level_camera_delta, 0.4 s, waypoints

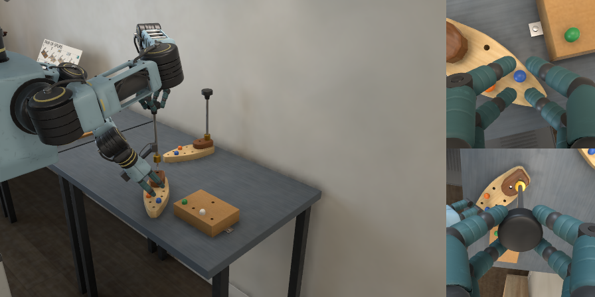R -216 462 1269, 0 100 0, 54 0 84, 22, tips 19 -19 130, 19 19 130, -19 19 130, -19 -19 130. L -201 678 1119, 45 84 31, 56 0 -83, 8, tips 19 12 131, 19 -12 131, -19 -12 131, -19 12 131. Base. Camera 764, 1 44 90, 100 -1 0

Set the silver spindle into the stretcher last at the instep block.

R499510501500500500485t500511496i501481493m501480492r501520492 L500500500500500500501t500500500i500500500m500500500r500500500 B500500500
